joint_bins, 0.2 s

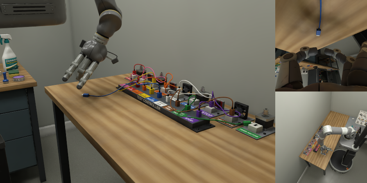R joints -43 57 -19 118 -100 -53 -65, 334 250 78, -41 25 -88, -68 -73 10, 19, tips 0 -22 158, 30 125 157, 0 20 160, -30 124 157. Torso joints 977. Base. Camera -124 -749 378, 57 76 -31, 80 -60 -1

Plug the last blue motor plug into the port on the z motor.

145 138 134 119 134 117 126 32 128 128 128 128 128 128 128 128 128 128 128 128 128 128 128 128
